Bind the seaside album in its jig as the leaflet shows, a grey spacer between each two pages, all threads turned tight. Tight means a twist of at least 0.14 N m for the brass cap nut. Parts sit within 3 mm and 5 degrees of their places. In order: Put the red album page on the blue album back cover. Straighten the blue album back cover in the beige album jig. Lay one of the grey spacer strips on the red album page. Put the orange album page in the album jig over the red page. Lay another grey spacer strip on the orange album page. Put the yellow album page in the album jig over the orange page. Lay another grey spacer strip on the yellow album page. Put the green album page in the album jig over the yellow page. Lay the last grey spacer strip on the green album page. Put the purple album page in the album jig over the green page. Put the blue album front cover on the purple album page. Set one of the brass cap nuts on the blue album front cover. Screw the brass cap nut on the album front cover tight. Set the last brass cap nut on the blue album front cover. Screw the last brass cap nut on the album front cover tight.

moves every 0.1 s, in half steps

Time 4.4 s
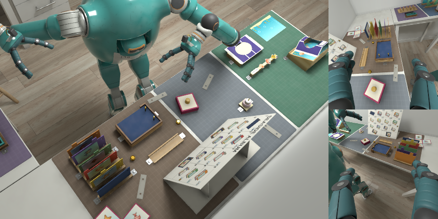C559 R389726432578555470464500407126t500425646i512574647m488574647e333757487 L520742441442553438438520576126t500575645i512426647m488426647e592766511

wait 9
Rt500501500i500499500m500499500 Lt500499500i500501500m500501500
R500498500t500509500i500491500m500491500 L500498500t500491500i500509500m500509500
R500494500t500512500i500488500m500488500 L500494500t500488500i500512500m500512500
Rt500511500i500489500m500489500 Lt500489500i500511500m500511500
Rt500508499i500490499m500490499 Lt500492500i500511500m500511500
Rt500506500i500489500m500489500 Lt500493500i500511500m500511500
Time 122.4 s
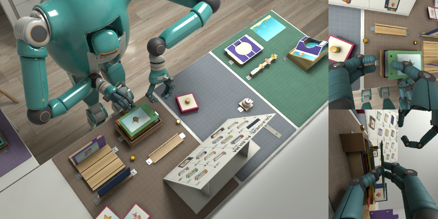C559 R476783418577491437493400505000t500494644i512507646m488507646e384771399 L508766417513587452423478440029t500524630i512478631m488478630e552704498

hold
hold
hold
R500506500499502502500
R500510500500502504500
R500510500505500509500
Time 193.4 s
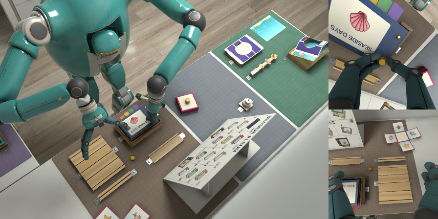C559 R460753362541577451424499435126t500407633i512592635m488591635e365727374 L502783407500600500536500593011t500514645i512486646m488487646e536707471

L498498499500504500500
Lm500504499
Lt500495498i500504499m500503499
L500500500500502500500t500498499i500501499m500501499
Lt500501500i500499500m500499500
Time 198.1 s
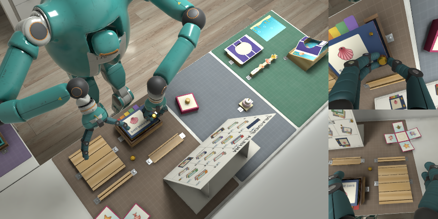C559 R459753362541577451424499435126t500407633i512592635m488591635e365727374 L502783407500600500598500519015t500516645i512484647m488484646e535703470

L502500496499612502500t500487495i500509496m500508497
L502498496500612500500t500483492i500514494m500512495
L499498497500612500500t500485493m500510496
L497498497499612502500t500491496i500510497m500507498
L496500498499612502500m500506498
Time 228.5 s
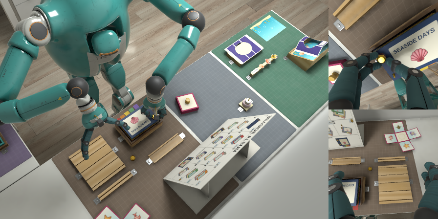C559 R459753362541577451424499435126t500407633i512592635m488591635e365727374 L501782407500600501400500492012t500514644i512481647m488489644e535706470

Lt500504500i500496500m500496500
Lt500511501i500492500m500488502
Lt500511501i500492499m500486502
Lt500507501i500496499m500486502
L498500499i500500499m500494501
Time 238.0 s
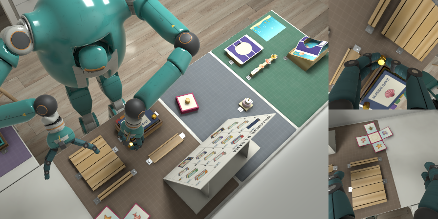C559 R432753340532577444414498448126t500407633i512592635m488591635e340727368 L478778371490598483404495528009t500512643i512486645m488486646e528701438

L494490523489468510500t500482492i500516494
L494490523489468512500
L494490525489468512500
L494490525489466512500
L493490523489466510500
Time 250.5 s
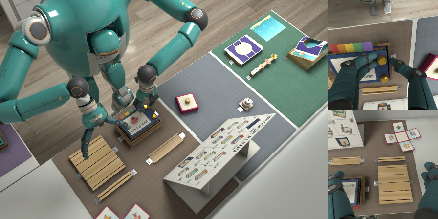C559 R460753362541577451424498435126t500407633i512592635m488591635e365727374 L493782418500600500585500553026t500522645i512479646m488479647e539707475

hold
Lt500496500i500504500m500505500
L500500500500502500500
Lt500496500i500504500m500505500
L501502498500504500500t500496500i500504500m500504500
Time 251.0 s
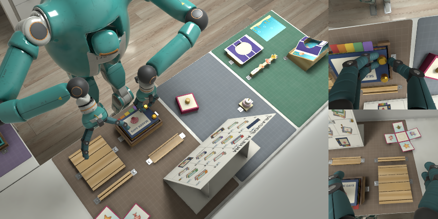C559 R459753362541577451424498435126t500407633i512592635m488591635e365727374 L493782418500600500585500552018t500518645i512482646m488484647e539707475

L499502497500512500500t500498499i500501499m500502499
L501502498500548500500t500494497i500505498m500506497
L501500498500588500500t500490495i500508497m500509496e498492499
L501500498499608502500t500490496i500509497
L499498497499612502500t500491497i500509497
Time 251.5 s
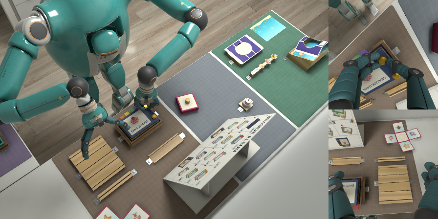C559 R459753362541577451424498435126t500407633i512592635m488591635e365727374 L493783418500600500599500489011t500514643i512485646m488488645e538707474

L499500497500612500500
L499498497500612500500t500492497
L499498497500612500500
L499498497499612502500
L499498497499614502500
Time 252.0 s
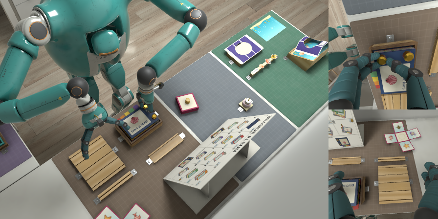C559 R459753362541577451424498435126t500407633i512592635m488591635e365727374 L492782417500600500541500409011t500514644i512485646m488487645e538707474

L499500497499614502500e499492497
L498500499498612499500t500491496i500510496m500508497
L498500499498612499500t500489495i500511496m500509496
L500500500499612502500t500487495i500512496m500511496
L500500500499612502500
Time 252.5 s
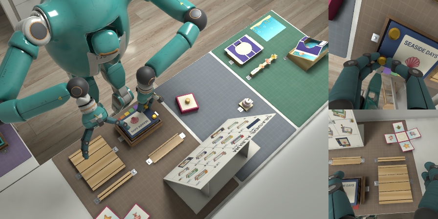C559 R459753362541577451424498435126t500407633i512592635m488591635e365727374 L491782417500600500443500418010t500514644i512485645m488488645e537706473

L500500500499612502500
L500500500500614500500
L500500500498614499500t500488494m500510496
L500500500497612501500
L500500500499612502500t500489495i500510496m500509497
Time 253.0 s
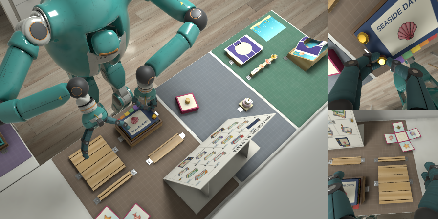C559 R460753362541577451424498435126t500407633i512592635m488591635e365727374 L491782418500600500400500508010t500514644i512485646m488488645e538706473

L500500500499612502500e500492500
L500500500499614502500
L502498501499614502500
L502498501499612502500
L503500499500612500500
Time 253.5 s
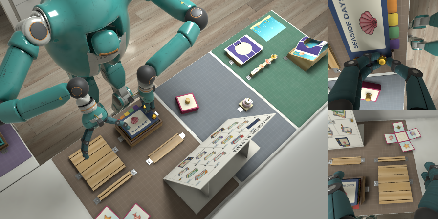C559 R460753362541577451424498435126t500407633i512592635m488591635e365727374 L492782418500600500457500590010t500514644i512485646m488488646e538705474

L503500499500614500500t500494498i500506498m500505498
L502500501499614502500
L502498501499612502500
L503498499500604500500m500504498
L501498498500566500500
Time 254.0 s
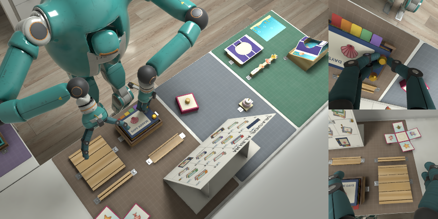C559 R460753362541577451424498435126t500407633i512592635m488591635e365727374 L492783418500600500545500589011t500515644i512485646m488488646e538706474

L500500500500526500500
hold
hold
L500498500t500495498i500504498m500503499
L500498500500502500500t500498500i500502500m500501500
Lt500501500i500499500m500499500
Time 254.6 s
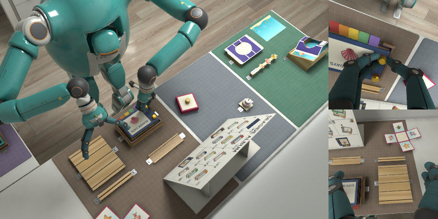C559 R460753362541577451424498435126t500407633i512592635m488591635e365727374 L492783418500600500556500583012t500515645i512484646m488487646e538706474

L500498500500496500500t500502500i500498500m500498500e498492499
L497498501500458500500t500503500i500497500m500497500e498492499
L497498501500418500500t500503500i500497500m500496500
L497500501500398500500t500503500m500497500
L498500499501394498500
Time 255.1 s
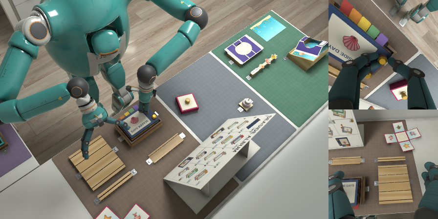C559 R459753362541577451424498435126t500407633i512592635m488591635e365727374 L492782418500600500519500598019t500519645i512481646m488484646e538705474

L498500499501394498500t500502500i500499500m500497500
L496500498500394500500i500499500
L498500499500394500500t500502500i500499500m500497500
L498500499500396500500e499496497
L498500499500396500500
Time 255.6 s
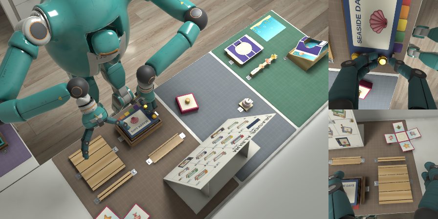C559 R460753362541577451424498435126t500407633i512592635m488591635e365727374 L492782418500600500429500571024t500521645i512480646m488480646e538705474

L499500497501394498500
L499500497501394498500
L499500497500394500500
L499500497500394500500
L502500496500394500500
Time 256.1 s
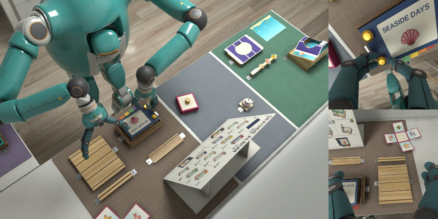C559 R459753362541577451424498435126t500407633i512592635m488591635e365727374 L491782417500600500404500471025t500522645i512480646m488479646e538706473

L501500498501394498500
L503500499501394498500e498496499
L501500498500396500500
L503500499500394500500
L503502499501394498500
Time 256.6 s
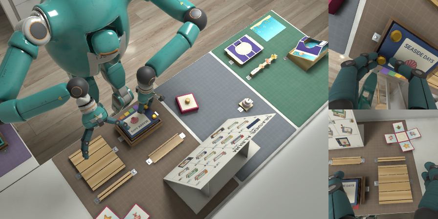C559 R459753362541577451424498435126t500407633i512592635m488591635e365727374 L492782417500600500470500404025t500522645i512480646m488479646e537706473

L503500499501394498500
L503500499500394500500
L504500502500394500500e502496501
L504500502501396498500
L502498501501396498500
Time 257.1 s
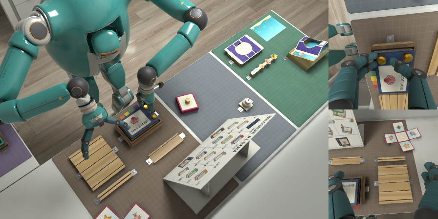C559 R460753362541577451424498435126t500407633i512592635m488591635e365727374 L493782417500600500563500422025t500522645i512480646m488479646e538706474

L501500503500394500500
L501500503500394500500
L501500503500394500500
L501500503501394498500
L498500504501394498500
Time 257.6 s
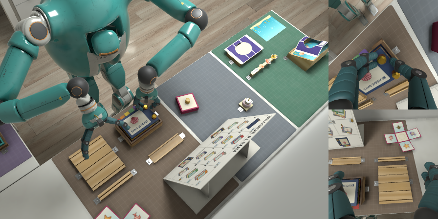C559 R460753362541577451424498435126t500407633i512592635m488591635e365727374 L493782418500600500600500509025t500522645i512480646m488479646e538707474

L498500504500402500500
L499500502500438500500e500496500
L500500500500476500500
hold
L500500500
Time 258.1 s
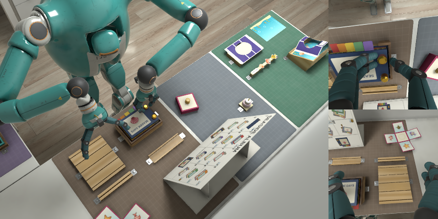C559 R459753362541577451424498435126t500407633i512592635m488591635e365727374 L492782418500600500585500553025t500522645i512480646m488479646e538707474

Lt500497500i500504500m500503500
L500500500500502500500t500496500
Li500504500m500504500
L501502498500504500500t500496500i500504500m500504500
L501502498500510500500t500496500
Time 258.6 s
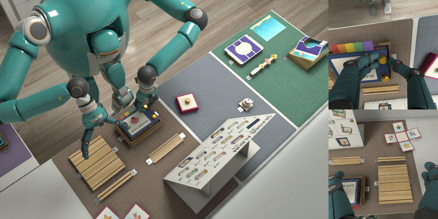C559 R459753362541577451424498435126t500407633i512592635m488591635e365727374 L493782418500600500586500551016t500517645i512483647m488484646e538707474

L501500498500544500500t500499500i500501500m500499500
L501500498500582500500t500495498i500505498m500503499
L501500498500602500500t500493497i500508497m500505498
L499500497499606502500t500494497i500507497
L500500496499604502500t500496498i500506498m500502499
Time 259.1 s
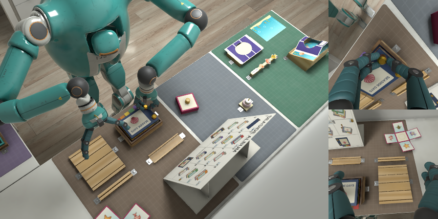C559 R460753362541577451424498435126t500407633i512592635m488591635e365727374 L492783417500600500597500475012t500515644i512485646m488486645e538707474

L500500496500604500500t500495498i500507498m500503499
L499498497500606500500t500493497i500509497m500504498
L499498497500606500500t500492497i500510496m500506498e497492497
L499500497499604502500t500491496i500511496m500507498
L499500497499604502500t500489496i500512496m500508498
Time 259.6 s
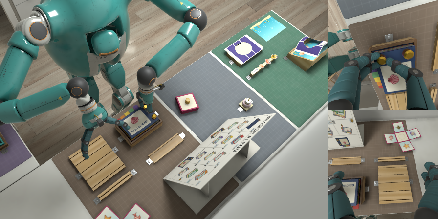C559 R459753362541577451424498435126t500407633i512592635m488591635e365727374 L492783417500600500534500406011t500514644i512485646m488487645e538706473

L499500497499606502500t500488495i500513495m500509497
L499500497498606499500t500487495i500514495m500510496
L498500499498606499500
L498500499499606502500t500488495
L498500499499604502500
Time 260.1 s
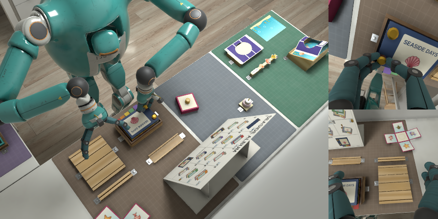C559 R459753362541577451424498435126t500407633i512592635m488591635e365727374 L491782417500600500449500414010t500513644i512485646m488487645e537707473

L500500500499604502500e498492499
L500500500500606500500
L500498500498606499500t500489495i500513495m500509496
L500500500499606502500
L500500500499604502500
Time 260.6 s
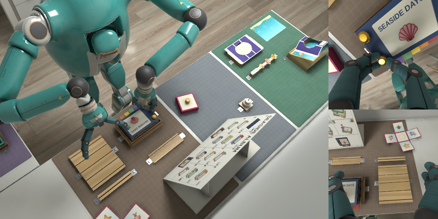C559 R460753362541577451424498435126t500407633i512592635m488591635e365727374 L491782418500600500400500503010t500514644i512486646m488487645e537705473

L500500500499604502500
L500500500499606502500
L500500500499606502500
L500500500499606502500
L500500500499606502500
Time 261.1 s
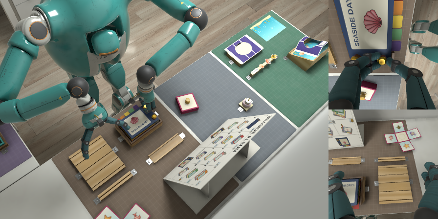C559 R460753362541577451424498435126t500407633i512592635m488591635e365727374 L492783418500600500446500584010t500514644i512486646m488487645e538706474

L501500498500606500500e500492500
L501500498500604500500
L501498498499604502500
L501498498499606502500
L501500498499598502500
